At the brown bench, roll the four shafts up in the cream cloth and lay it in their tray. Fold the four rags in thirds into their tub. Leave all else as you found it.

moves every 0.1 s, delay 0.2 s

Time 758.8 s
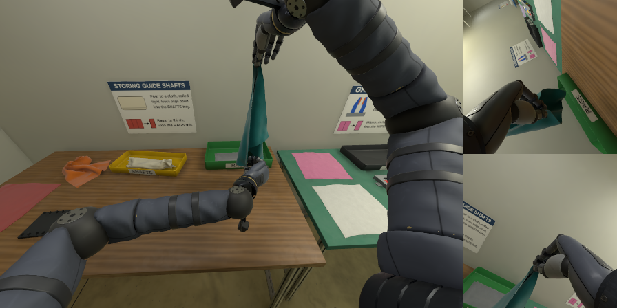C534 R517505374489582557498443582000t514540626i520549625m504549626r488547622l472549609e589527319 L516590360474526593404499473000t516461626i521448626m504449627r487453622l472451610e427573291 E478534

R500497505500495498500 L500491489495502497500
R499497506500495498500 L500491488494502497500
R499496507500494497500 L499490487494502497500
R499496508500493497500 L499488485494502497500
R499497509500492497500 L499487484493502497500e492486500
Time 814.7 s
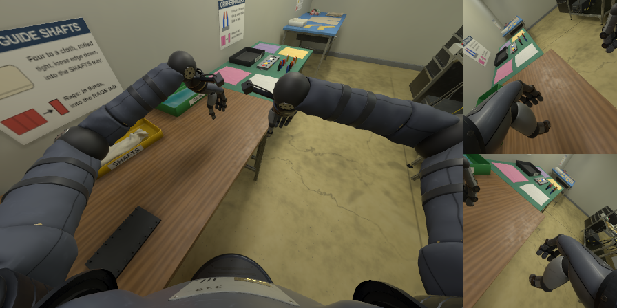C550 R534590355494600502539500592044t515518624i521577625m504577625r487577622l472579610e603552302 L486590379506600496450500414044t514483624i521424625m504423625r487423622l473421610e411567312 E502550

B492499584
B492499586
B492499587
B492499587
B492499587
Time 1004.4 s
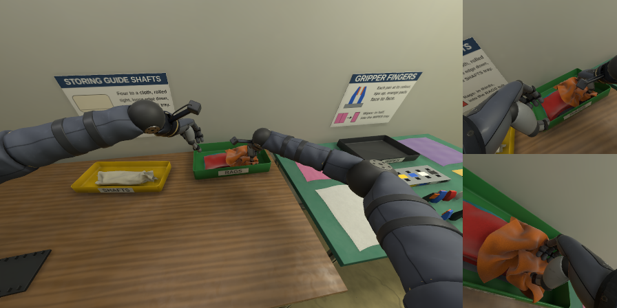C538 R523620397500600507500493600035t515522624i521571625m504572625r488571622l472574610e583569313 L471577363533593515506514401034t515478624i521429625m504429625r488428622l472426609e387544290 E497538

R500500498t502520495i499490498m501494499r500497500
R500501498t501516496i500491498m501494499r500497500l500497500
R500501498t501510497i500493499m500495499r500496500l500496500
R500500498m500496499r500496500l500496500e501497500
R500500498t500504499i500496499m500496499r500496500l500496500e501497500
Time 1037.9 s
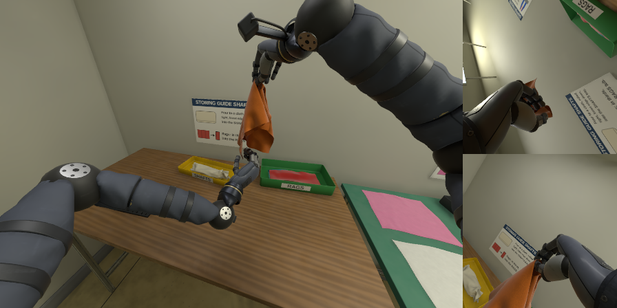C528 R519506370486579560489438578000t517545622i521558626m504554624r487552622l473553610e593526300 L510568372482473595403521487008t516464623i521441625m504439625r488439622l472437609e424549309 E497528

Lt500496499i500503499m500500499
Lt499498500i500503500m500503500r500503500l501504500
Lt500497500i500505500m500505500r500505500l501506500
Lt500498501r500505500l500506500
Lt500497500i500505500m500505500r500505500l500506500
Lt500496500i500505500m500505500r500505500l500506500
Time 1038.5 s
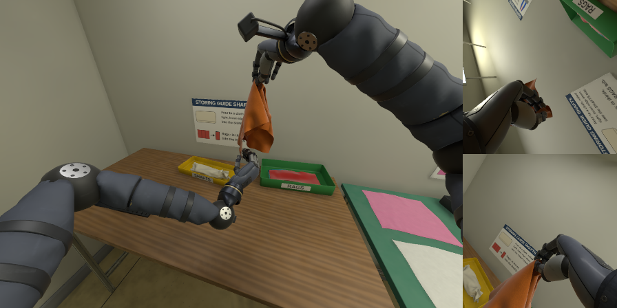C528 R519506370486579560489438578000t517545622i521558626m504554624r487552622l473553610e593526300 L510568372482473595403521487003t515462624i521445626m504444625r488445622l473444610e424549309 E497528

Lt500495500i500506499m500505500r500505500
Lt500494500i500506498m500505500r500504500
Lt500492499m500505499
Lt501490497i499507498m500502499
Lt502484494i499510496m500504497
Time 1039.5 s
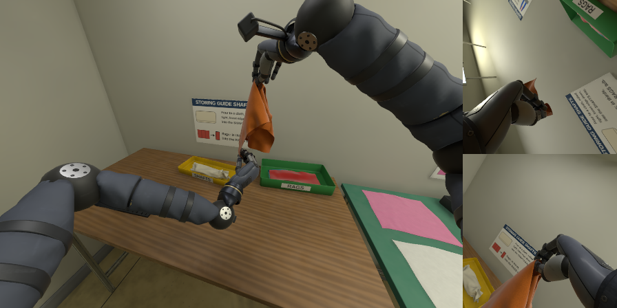C528 R519506370486579560489438578000t517545622i521558626m504554624r487552622l473553610e593526300 L510568372482473595403521487000t513460625i520450625m504449626r487453622l472451610e424549309 E497528

hold
hold
hold
hold
hold
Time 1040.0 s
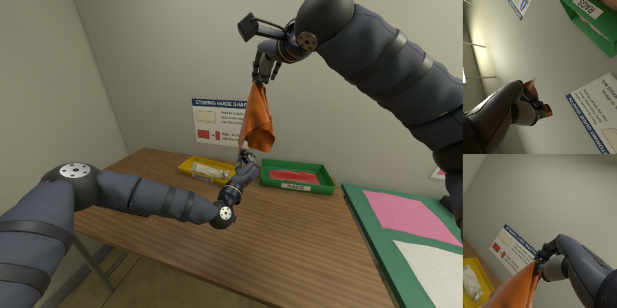C528 R519506370486579560489438578000t517545622i521558626m504554624r487552622l473553610e593526300 L510568372482473595403521487000t511459624i520453625m504448626r487453622l472451610e424549309 E497528

R511503506499500501500 L496485500493502498500
R523506512498500502500 L493471501486503497500
R528508515498501503500 L492464501484504496500e479465486
R527509514499501503500 L493465500484504496500e482463484
R525509513499500503500 L493465500483504496500
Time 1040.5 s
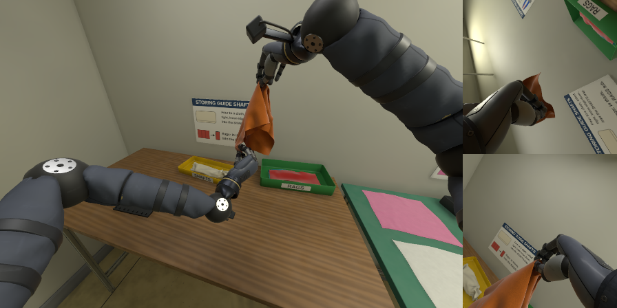C528 R525507374485579559490440579000t517545622i521558626m504554624r487552622l473553610e598530299 L508561372484486598403522487000t511458624i520454624m504448627r487453622l472451610e418540306 E497528

R522511513498500503500 L493466501483504496500
R519512511497501503500 L493466502485504496500
R517515510495501503500 L494466502486504496500
R515516508495500503500 L494467502486504496500e495467479
R513517507495500503500 L495467502487504496500e499466478
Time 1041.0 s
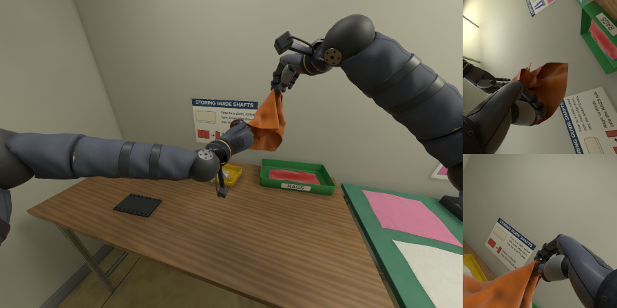C528 R537513380481581556495443582000t517545622i521558626m504554624r487552622l473553610e603536297 L504544373491515598404525487000t511459624i520454624m504448627r487453622l472451610e410524296 E497528

R511518506495501503500 L496467503487504496500e503465477
R509518505496501502500 L496468504487504496500e508463475
R506518504496500502500 L497470504487503496500
R504517503496500502500 L499474503488503496500
R502515502496501502500 L501477503491503496500e542453461
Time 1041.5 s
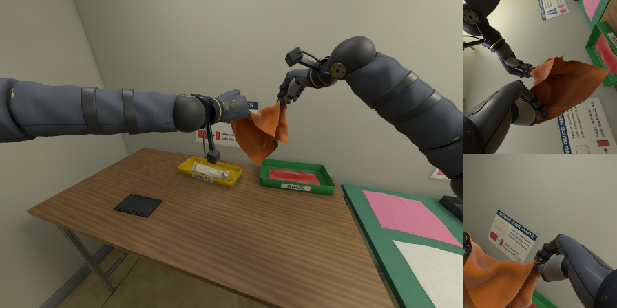C528 R542523384477584549498450586000t517545622i521558626m504554624r487552622l473553610e607541297 L502528375500539592405529488000t511459624i520454624m504448627r487453622l472451610e413505283 E497528

R499510500497501502500 L501482504494502497500e554456460
R498508499497500502500 L500483502495502498500e549469467
R497507499497500502500 L500485501495502498500e527487484
R496507501497500502500 L498490502494501499500e508498497
R495507501497500501500 L496492504494501499500e503501502
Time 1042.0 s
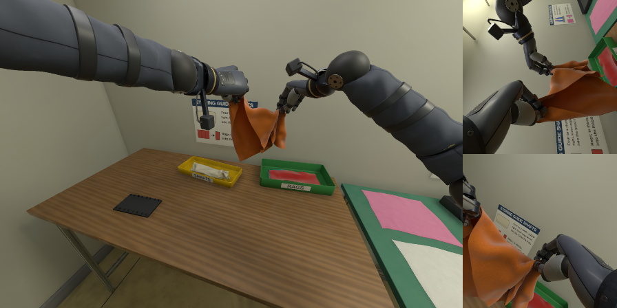C528 R542530384474586543500455589000t517545622i521558626m504554624r487552622l473553610e607543297 L503517376507551586406532489000t511458624i520454624m504448627r487453622l472451610e434487268 E497528

R496508501497500501500 L498490504494502499500t506481493e505500502
R494514498495501503500 L502481505492503498500e509502507
R490521497493501505500 L505470507488504497500e513507515
R487524497492501506500 L504467509485505496500e516512522
R485524498492500506500 L502469510485505496500e518518528
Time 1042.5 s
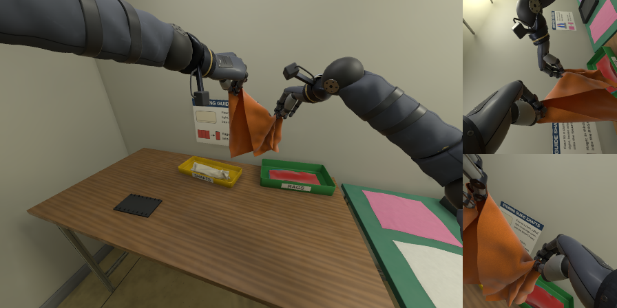C528 R540535384470588537503462592000t517545622i521558626m504554624r487552622l473553610e606545298 L503510378512561578406532489000t511458624i520454624m504447627r487453622l472451610e438488271 E497528

R487519498493500504500 L501476508489504497500e515519527
R493509499 L500487503e508511515
L500495500499500500500e502503505
Le500500501
hold
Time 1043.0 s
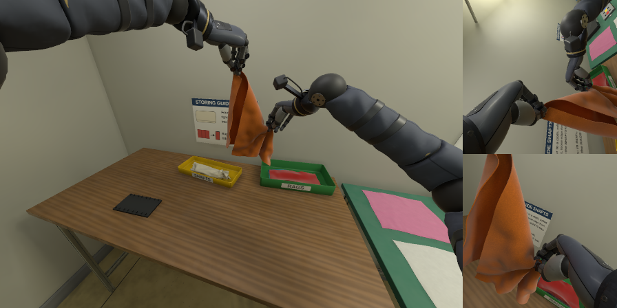C528 R534544382464589528506473596000t517545622i521558626m504554624r487552622l473553610e605547299 L504499381519574564407534488000t511458624i520454624m504447627r487453622l472451610e444495280 E497528

hold
hold
hold
R500501500
hold
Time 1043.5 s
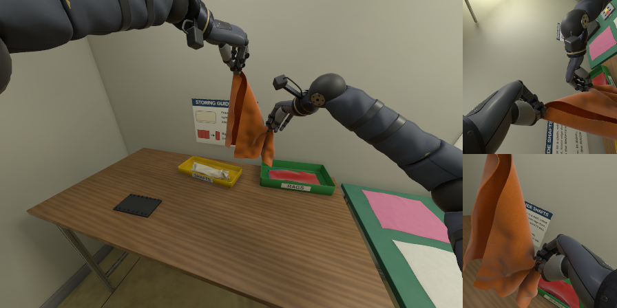C528 R534544382464589528506472596000t517545622i521558626m504554624r487552622l473553610e605547299 L504498381518574565407534488000t511458624i520454624m504447627r487453622l472451610e444495280 E497528

L499500500
hold
hold
hold
hold
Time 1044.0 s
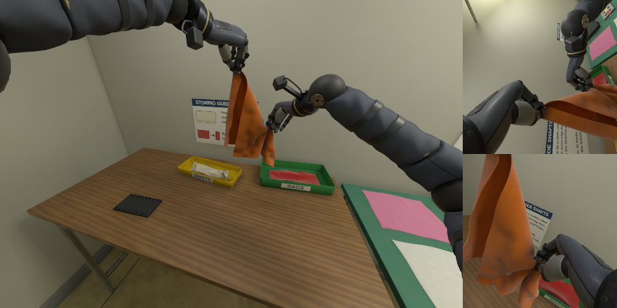C528 R534545382464589528506472596000t517545622i521558626m504554624r487552622l473553610e605548300 L504498381518574565407534488000t511458624i520454624m504447627r487453622l472451610e444495280 E497528

hold
hold
R500500500
hold
hold
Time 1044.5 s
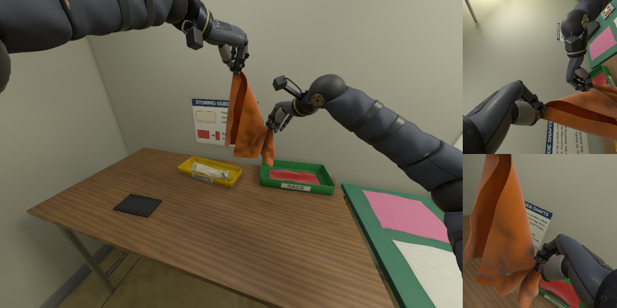C528 R534545382464589528506472596000t517545622i521558626m504554624r487552622l473553610e605548300 L504498381518574565407534488000t511458624i520454624m504447627r487453622l472451610e444495280 E497528

hold
hold
hold
hold
hold
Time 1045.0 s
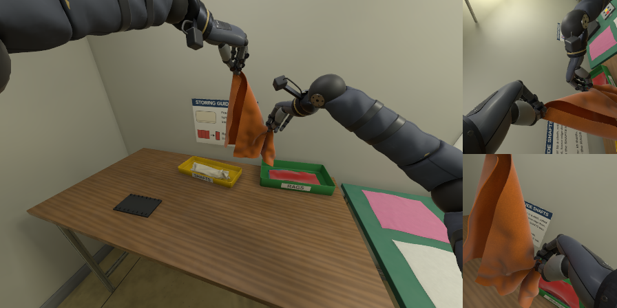C528 R534545382464589528506472596000t517545622i521558626m504554624r487552622l473553610e605548300 L504498381518574565407534488000t511458624i520454624m504447627r487453622l472451610e444495280 E497528

hold
hold
L500499500
hold
hold
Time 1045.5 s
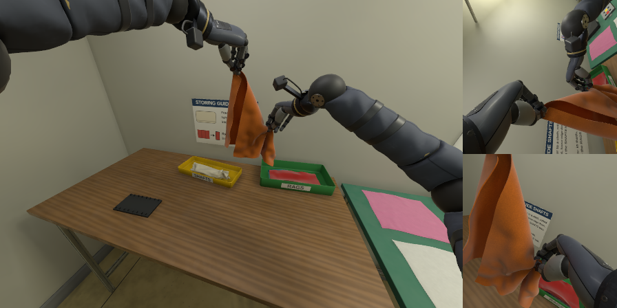C528 R534545382464589528506472596000t517545622i521558626m504554624r487552622l473553610e605548300 L504498381518574565407534488000t511458624i520454624m504447627r487453622l472451610e444495281 E497528

hold
hold
hold
hold
hold
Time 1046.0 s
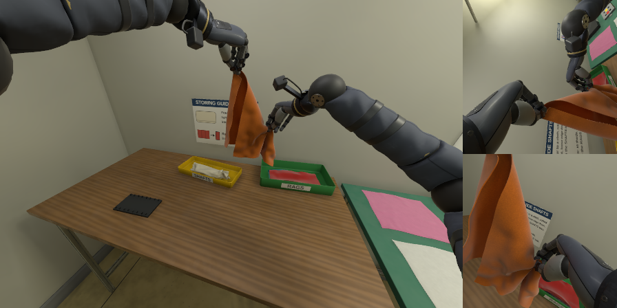C528 R534545382464589528506472596000t517545622i521558626m504554624r487552622l473553610e605548300 L504498381518574565407534488000t511458624i520454624m504447627r487453622l472451610e444495281 E497528

E501495
E504476
E509452
E512437
E511443
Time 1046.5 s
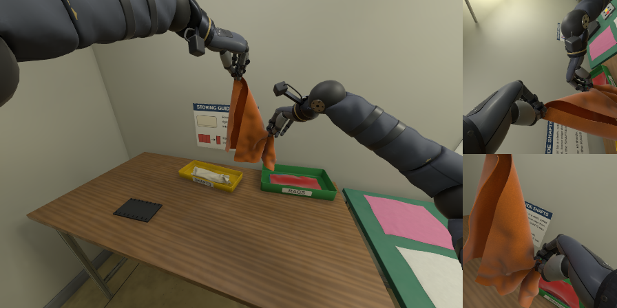C523 R536546382465589528507472596000t517545622i521558626m504554624r487552622l473553610e606549298 L507500381519574564407534489000t511458624i520454624m504447627r487453622l472451610e445497281 E498523

hold
hold
hold
hold
hold
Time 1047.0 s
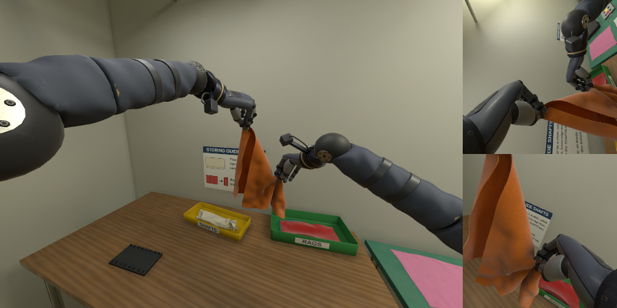C512 R543551380466589530511472595000t517545622i521558626m504554624r487552622l473553610e609554293 L513505380522574564406534493000t511458624i520454624m504447627r487453622l472451610e447501283 E500512

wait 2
R495503500498500501500
R491507500496500501500e496498503
R489508500495500500500e494496504
R491506500496500500500
R494505500497500500500t500506497i499492497m500499499r500502500l500503500
R497503500498500500500t499496501i499498499m500503500r500506500l499507500
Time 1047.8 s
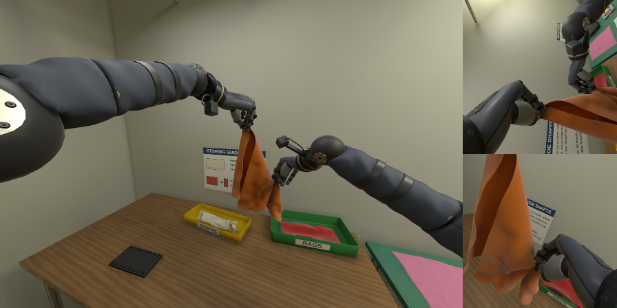C512 R540554380465590526511477597000t517545622i521558626m504554624r487552622l473553610e607553294 L513505380522574563406534493000t511458624i520454624m504447627r487453622l472451610e447501283 E500512

R499502500498500500500t499482503i500509500m500513501r500516501l499512500
R500501499498500500500t499487503i500503500m500507501r500508500l500506499
R502500499t499483502i500511501m500511501r500508499l499511500
R505499497499501501500t500486500i500512500m500511500r500509499l499514500
R510498495498501503500t500489500i500511500r500510500l500511500
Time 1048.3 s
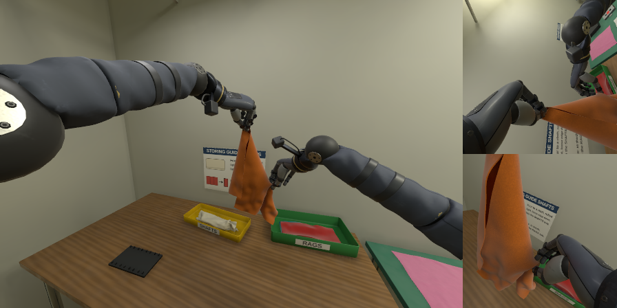C512 R538555379465591521511482598017t515532624i521563625m504563625r487564622l472563609e605553295 L513505380522574564406534493000t511458624i520454624m504447627r487453622l472451610e447501283 E500512

R516498492498501504500r500508500l501507500
R521500488498501504500i500501500
R524503485498502505500t500501500i500498500m500499500r500501500l501500500
R526508481499502510500r500499500
R527515478499502515500t500503500i500497500m500497500r500497500l500497500
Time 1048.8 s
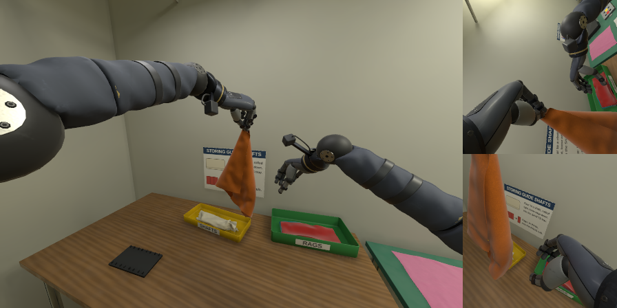C512 R546555375460590519514485598040t515519625i521574626m504574625r487575621l472577610e613556290 L513505380522574564406534493000t511458624i520454624m504447627r487453622l472451610e447501283 E500512

R529520475499503517500t500506499i500497499m500499500
R528521475499503516500t500501500i500499500
R517514484m500499500
R505505494500500503500m500499500
hold
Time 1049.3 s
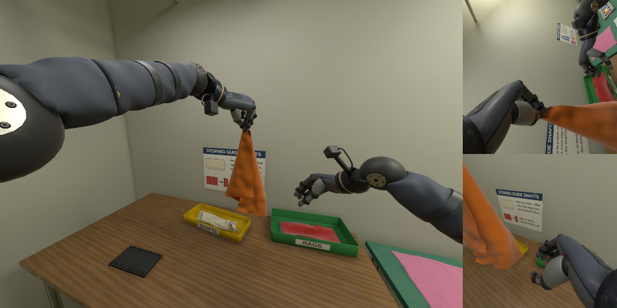C512 R558562364441578521522490597032t515524624i521570625m504572625r487572621l473574609e626565274 L513505380522574563406534493000t511458624i520454624m504447627r487453622l472451610e447501283 E500512

hold
hold
hold
R501500499
R501499499
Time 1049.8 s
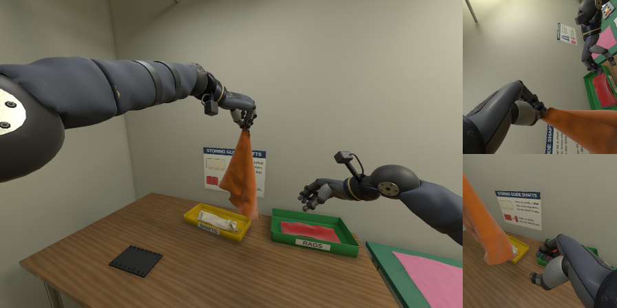C512 R559564363439576521522491597034t515522624i521571626m504571625r487572621l473574610e628566271 L513505380522574564406534493000t511458624i520454624m504447627r487453622l472451610e447501283 E500512

hold
hold
R500500500
hold
hold
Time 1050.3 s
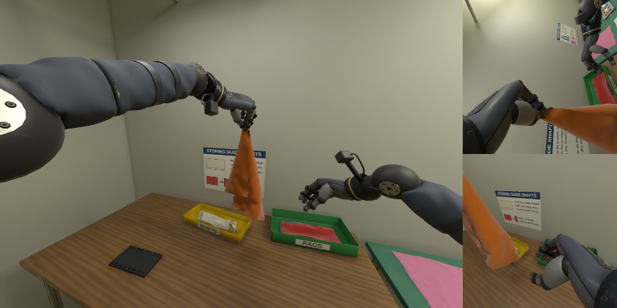C512 R560564363439576521522491597034t515522624i521571626m504571625r487572621l473574610e628566271 L513505380522574564406534493000t511458624i520454624m504447627r487453622l472451610e447501283 E500512

E500511
E500533
E500553
E500557
E500540
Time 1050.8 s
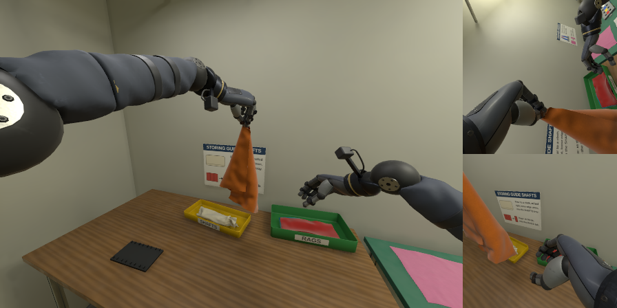C516 R559562363439576521522491597034t515522624i521571626m504571625r487572621l473574610e628564271 L513503380522574564406534493000t511458624i520454624m504447627r487453622l472451610e447500283 E500516

hold
hold
hold
hold
hold
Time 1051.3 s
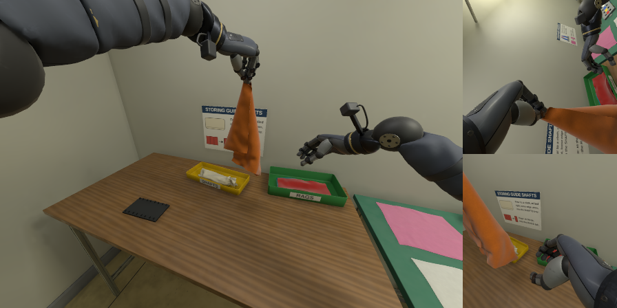C526 R559558363439576521522491597034t515522624i521571626m504571625r487572621l473574610e628560272 L512499380522574564406534493000t511458624i520454624m504447627r487453622l472451610e447496283 E500526

hold
hold
hold
hold
hold
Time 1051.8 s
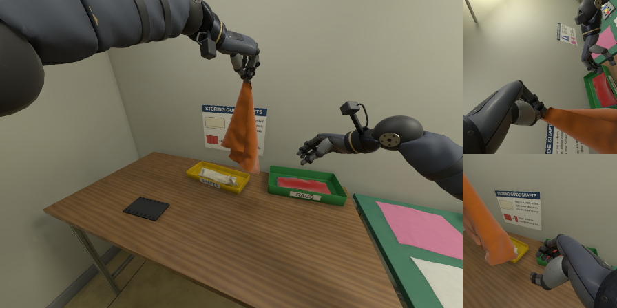C526 R559558363439576521522491597034t515522624i521571626m504571625r487572621l473574610e628560272 L512499380522574564406534493000t511458624i520454624m504447627r487453622l472451610e447496283 E500526

hold
hold
hold
hold
hold
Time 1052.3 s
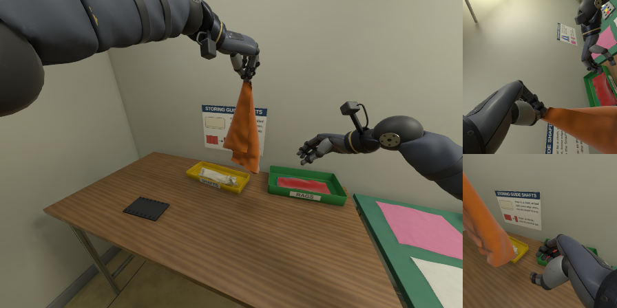C526 R559558363439576521522491597034t515522624i521571626m504571625r487572621l473574610e628560272 L512499380522574564406534493000t511458624i520454624m504447627r487453622l472451610e447496283 E500526

hold
hold
hold
hold
hold
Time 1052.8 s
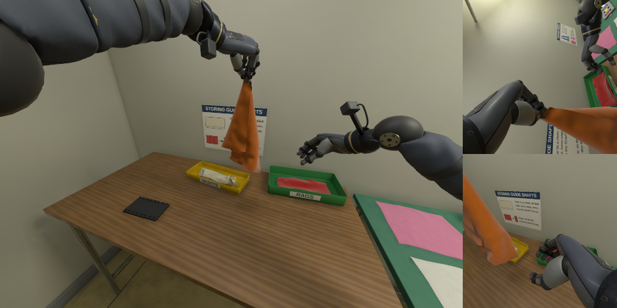C526 R559558363439576521522491597034t515522624i521571626m504571625r487572621l473574610e628560272 L512499380522574564406534493000t511458624i520454624m504447627r487453622l472451610e447496283 E500526

hold
hold
hold
hold
hold
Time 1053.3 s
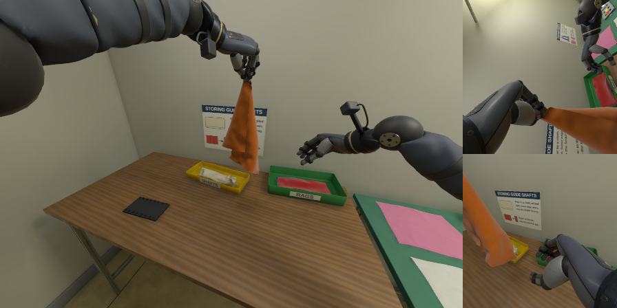C526 R559558363439576521522491597034t515522624i521571626m504571625r487572621l473574610e628560272 L512499380522574564406534493000t511458624i520454624m504447627r487453622l472451610e447496283 E500526

hold
hold
hold
hold
hold
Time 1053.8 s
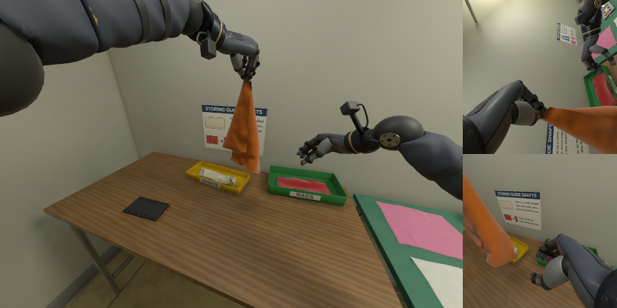C526 R559558363439576521522491597034t515522624i521571626m504571625r487572621l473574610e628560272 L512499380522574564406534493000t511458624i520454624m504447627r487453622l472451610e447496283 E500526

hold
hold
hold
hold
hold
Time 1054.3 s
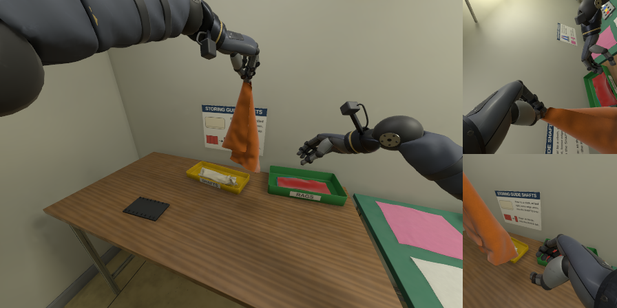C526 R559558363439576521522491597034t515522624i521571626m504571625r487572621l473574610e628560272 L512499380522574564406534493000t511458624i520454624m504447627r487453622l472451610e447496283 E500526

hold
hold
hold
hold
hold
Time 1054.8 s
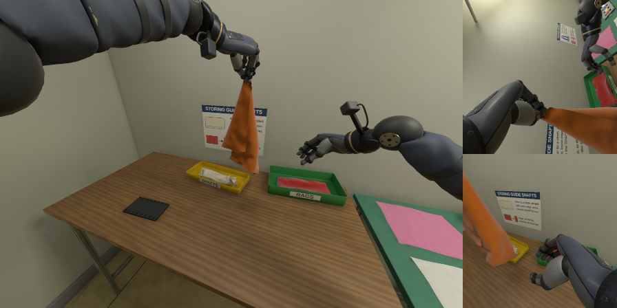C526 R559558363439576521522491597034t515522624i521571626m504571625r487572621l473574610e628560272 L512499380522574564406534493000t511458624i520454624m504447627r487453622l472451610e447496283 E500526

hold
hold
hold
hold
hold
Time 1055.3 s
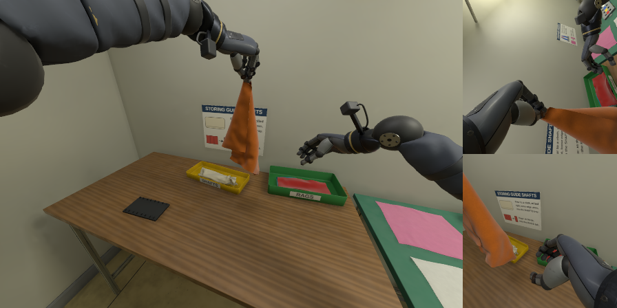C526 R559558363439576521522491597034t515522624i521571626m504571625r487572621l473574610e628560272 L512499380522574564406534493000t511458624i520454624m504447627r487453622l472451610e447496283 E500526

hold
hold
hold
hold
hold
